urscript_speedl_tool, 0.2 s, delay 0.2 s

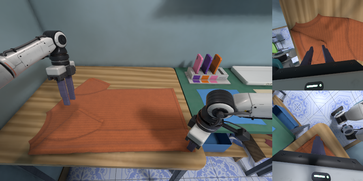R 219 511 227, 0 100 0, -73 0 -68, 0. L -306 426 408, -1 96 -29, 3 29 96, 40. Base. Head 2 42. Camera 1329, 0 67 74, 100 0 0

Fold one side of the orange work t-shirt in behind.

speedl(in_tool([0.006, 0.007, 0.000, 0.00, 0.00, 0.00]), a=5) # right
rq_move(255) # right
speedl(in_tool([0.000, 0.000, 0.000, 0.00, 0.00, 0.00]), a=5) # left
rq_move(176) # left
set_base([0.000, 0.000, 0.00])
set_head([0.00, 0.00])
